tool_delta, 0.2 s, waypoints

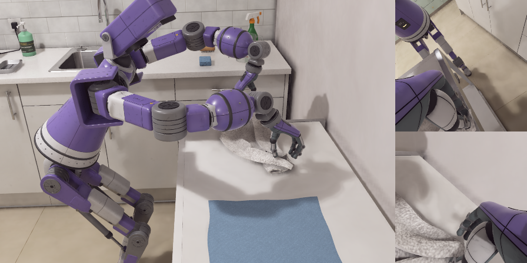R 264 661 1146, -2 100 0, 98 2 19, 41, tips 15 18 124, 21 73 125, 4 74 125, -13 74 122. L 195 628 1507, 37 93 1, 93 -37 1, 2, tips 14 -32 126, 19 -48 125, 3 -49 126, -13 -46 122. Camera 712, -1 45 89, 100 3 0

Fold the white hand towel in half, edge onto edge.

R501503500500500500493t500504500i500496500m500495500r500495500 L500500500500500500498t503475492i500512495m502509495
